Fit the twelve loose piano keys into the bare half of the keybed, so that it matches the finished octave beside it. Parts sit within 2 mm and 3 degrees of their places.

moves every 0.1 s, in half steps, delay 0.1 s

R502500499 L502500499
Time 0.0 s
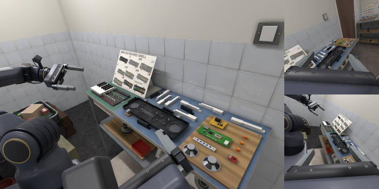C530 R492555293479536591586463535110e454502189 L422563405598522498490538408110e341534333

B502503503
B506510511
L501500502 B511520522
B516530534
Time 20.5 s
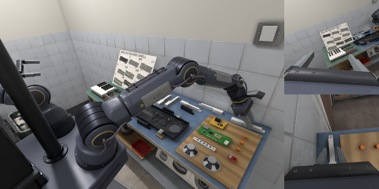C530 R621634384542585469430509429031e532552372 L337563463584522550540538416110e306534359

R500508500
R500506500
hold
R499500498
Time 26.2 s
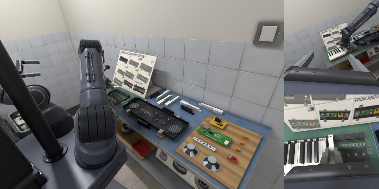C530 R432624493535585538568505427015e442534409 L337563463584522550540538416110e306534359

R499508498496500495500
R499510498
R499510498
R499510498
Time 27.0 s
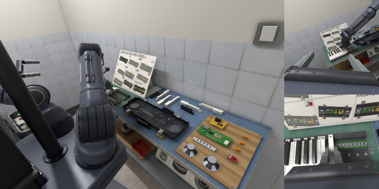C530 R432629493537585537568502427015e440538411 L337563463584522550540538416110e306534359

R501510497500500500510
R501506497500500500505
hold
hold
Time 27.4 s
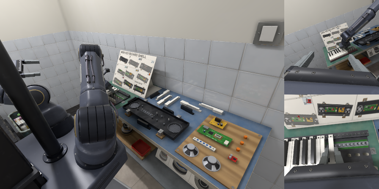C530 R432630493537586536568502427024e440539411 L337563463584522550540538416110e306534359

hold
hold
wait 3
R501472497
R506446498
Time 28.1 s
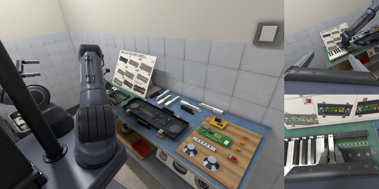C530 R432629493537585537568502427020e440538411 L337563463584522550540537416110e306534359

R532434493
R565440486500500500507
R598458470
R612480457498500501500
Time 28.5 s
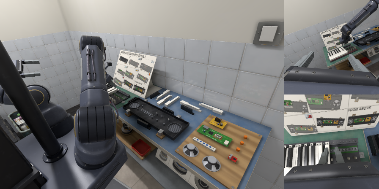C530 R443617490537585537568502427020e449527406 L337563463584522550540538416110e306534359

R616494443
R616496438498500501500
R614498437498500501500
R619500439
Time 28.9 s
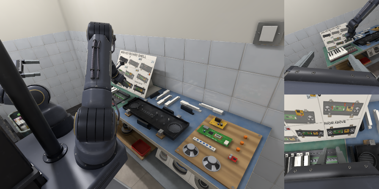C530 R467616478536586536569502427027e463516399 L337563463584522550540538416110e306534359

R618500444498500501500
R621498447496500501500
R619498452
R622500455
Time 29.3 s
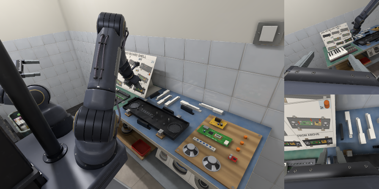C530 R494616466535587535569501427027e477511391 L337563463584522550540538416110e306534359

R625500458
R625500463
R627502462498500501500
R627506464
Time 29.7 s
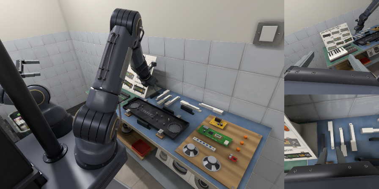C530 R517617460535587534569500427027e491511384 L337563463584522550540538416110e305534359

R624522467
R613538473
R578550481
R539546491
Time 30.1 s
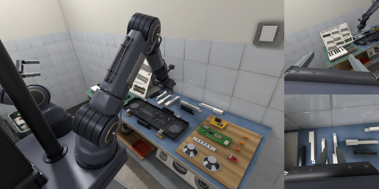C530 R539624454535587534569500427027e504517381 L337563463584522550540538416110e305534359

R513528495
hold
hold
hold
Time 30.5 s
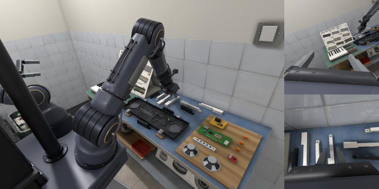C530 R541628454535587534569500427027e504519383 L337563463584522550540538416110e306534359

R506516504
R510532509499500498500
R509536507
R503526503
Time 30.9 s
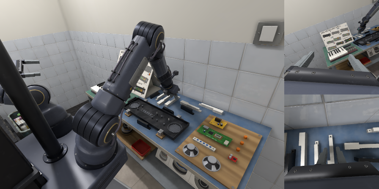C530 R542633455536587533569499427027e505523386 L337563463584522550540538416110e306534359

R502516499
R501510497502500499473
R500504500
hold
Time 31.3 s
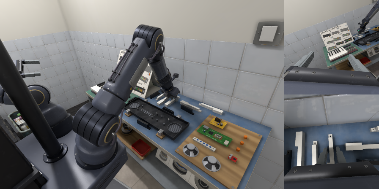C530 R542636455536587534569500427027e504525388 L337563463584522550540538416110e306534359

hold
hold
hold
R501494497
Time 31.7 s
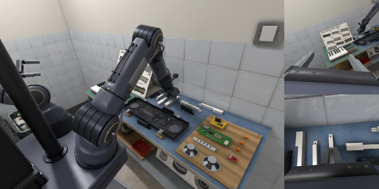C530 R542636456536587534569500427013e504525388 L337563463584522550540538416110e305534359

R501470497
R497442497
R472422499
R443422501
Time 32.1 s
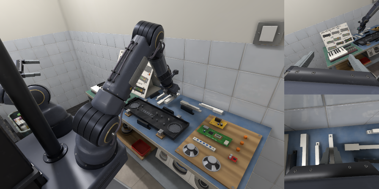C530 R540626456536587534569500427013e504519383 L337563463584522550540538416110e305534359

R406440505
R379464506
R369488508
R365496509
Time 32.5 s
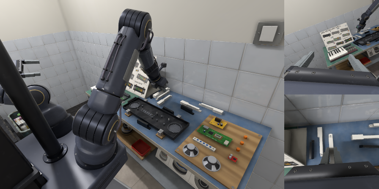C530 R517617457536587534569500428013e490510383 L337563463584522550540538416110e305534359

R368500510
R363500514e418492526
R364500518e421498528
R370500522e427506528
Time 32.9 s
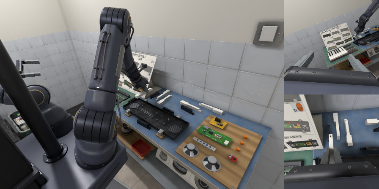C530 R489617461536587534569500427013e474508388 L337563463584522550540538416110e306534359

R373500532e433514532
R372500540
R378498551
R379500561
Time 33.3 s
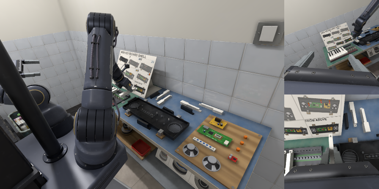C530 R463617469536587534569499427013e461513395 L337563463584522550540538416110e306534359

R386502569501500502500
R393506571
R408518564
R432530549
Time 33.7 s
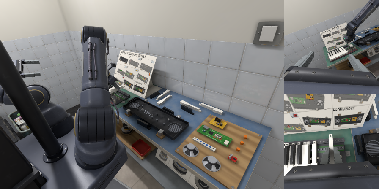C530 R441619483536587533568500427013e449525405 L337563463584522550540538416110e306534359

R465530527
R488520508
R500508500
hold
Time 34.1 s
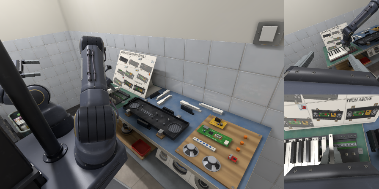C530 R436624487536587534569500427013e445531408 L337563463584522550540538416110e306534359

hold
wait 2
R503500497
hold
R503498497
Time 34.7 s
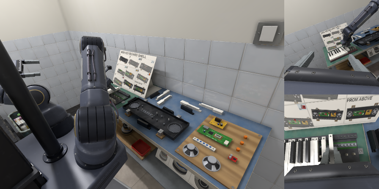C530 R437624487536587534569500427013e445531408 L337563463584522550540538416110e306534359

hold
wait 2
R499502498
R499506498
R500508500502500499500
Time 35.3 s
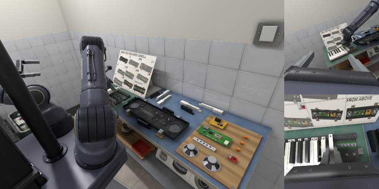C530 R436625487536587534569500427013e445531408 L337563463584522550540538416110e306534359

R500510500
R499510498
R499510498
R499510498
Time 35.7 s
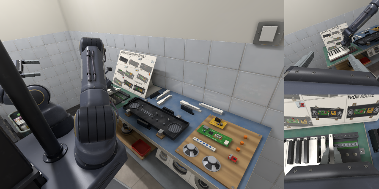C530 R436627487536587534569500427013e444532409 L337563463584522550540538416110e306534359

R502512499
R502510499
R501510497
R501508497500500500510
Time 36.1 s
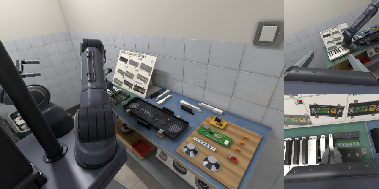C530 R436630487536587534569500427013e444533410 L337563463584522550540538416110e306534359

R501506497500500500505
hold
hold
hold
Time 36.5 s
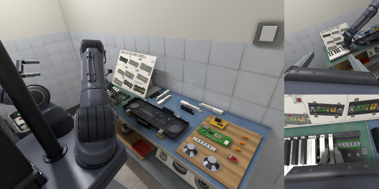C530 R436631487536587534569500427018e444534410 L337563463584522550540538416110e306534359

hold
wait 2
R499472498
R505448496
R534434488
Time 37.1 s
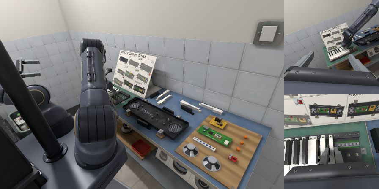C530 R436626487536587535569500427018e445531408 L337563463584522550540538416110e306534359

R571440477501500497509
R603460468503500497500
R620482462503500497500
R634494460
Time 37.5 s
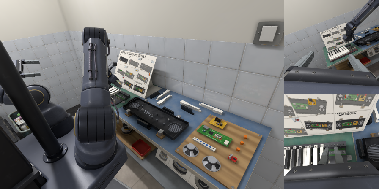C530 R455617481538585536569500427026e456520402 L337563463584522550540538416110e306534359

R630498461503500497500
R630498459502500495500
R632498458502500495500
R632496458503500497500
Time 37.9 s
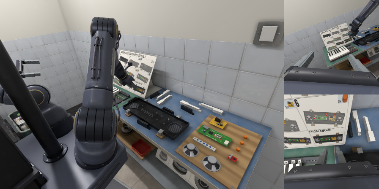C530 R482617474540584538569500428027e468514396 L337563463584522550540538416110e306534359

R633498458503500497500
R630500459503500497500
R632504458503500497500
R626518460503500497500
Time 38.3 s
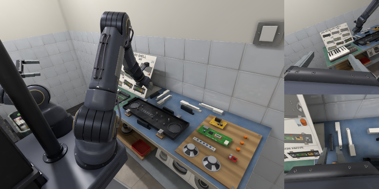C530 R509617465541582540569500428027e480511389 L337563463584522550540538416110e306534359

R616534464503500497500
R580546474501500497500e507526525
R546548486e483528538
R515530495e480520528
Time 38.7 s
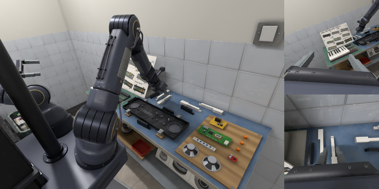C530 R527626460542581540569500428027e483516393 L337563463584522550540538416110e305534359

Re489508512
hold
hold
R508516506e497516516
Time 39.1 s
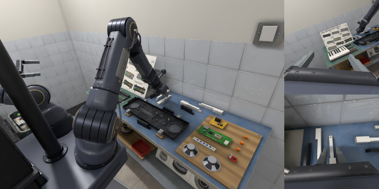C530 R527627460543581540569500428027e482517395 L337563463584522550540538416110e306534359

R513532512502500499500e495530529
R513538512e490534533
R508528506
R503516501
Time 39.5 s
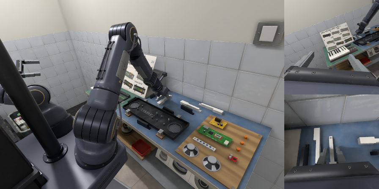C530 R530634462543581541569500428027e480522400 L337563463584522550540538416110e306534359

R499508498500500500474
R499504498
hold
R502498499
